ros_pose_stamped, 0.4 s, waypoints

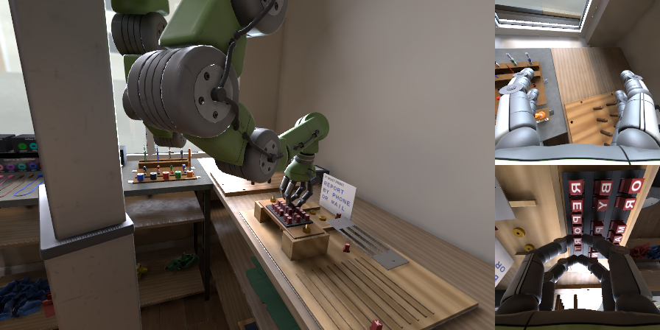R 440 -76 108, 5 17 -98, -94 34 1, 7, tips 18 -11 147, 18 12 147, -18 6 146, -18 -6 146. L 499 572 352, 59 52 -62, 78 -57 26, 126, tips 18 74 147, 18 -74 147, -18 -74 147, -18 74 147. Base. Camera -149 -495 425, 64 72 -27, 75 -66 5
right_pose: {position: {x: 0.4395, y: -0.0757, z: 0.1079}, orientation: {x: -0.572, y: 0.816, z: 0.054, w: 0.071}}
right_gripper: {position: 0.0074}
right_thumb: {thumb_x: 0.0181, thumb_y: -0.0110, thumb_z: 0.1468}
right_index: {index_x: 0.0184, index_y: 0.0124, index_z: 0.1469}
right_middle: {middle_x: -0.0184, middle_y: 0.0061, middle_z: 0.1457}
right_ring: {ring_x: -0.0184, ring_y: -0.0060, ring_z: 0.1457}
left_pose: {position: {x: 0.4986, y: 0.5721, z: 0.3517}, orientation: {x: -0.776, y: -0.454, z: -0.429, w: 0.085}}
left_gripper: {position: 0.1261}
left_thumb: {thumb_x: 0.0184, thumb_y: 0.0740, thumb_z: 0.1466}
left_index: {index_x: 0.0184, index_y: -0.0741, index_z: 0.1465}
left_middle: {middle_x: -0.0184, middle_y: -0.0741, middle_z: 0.1465}
left_ring: {ring_x: -0.0184, ring_y: 0.0741, ring_z: 0.1465}
base: {forward: 0.0000, left: 0.0000, turn_left: 0.000}

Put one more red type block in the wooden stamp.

right_pose: {position: {x: 0.4395, y: -0.0760, z: 0.1084}, orientation: {x: -0.575, y: 0.813, z: 0.054, w: 0.070}}
right_gripper: {position: 0.0098}
right_thumb: {thumb_x: 0.0181, thumb_y: -0.0121, thumb_z: 0.1469}
right_index: {index_x: 0.0184, index_y: 0.0135, index_z: 0.1469}
right_middle: {middle_x: -0.0184, middle_y: 0.0071, middle_z: 0.1457}
right_ring: {ring_x: -0.0184, ring_y: -0.0071, ring_z: 0.1457}
left_pose: {position: {x: 0.4985, y: 0.5721, z: 0.3518}, orientation: {x: -0.776, y: -0.454, z: -0.429, w: 0.086}}
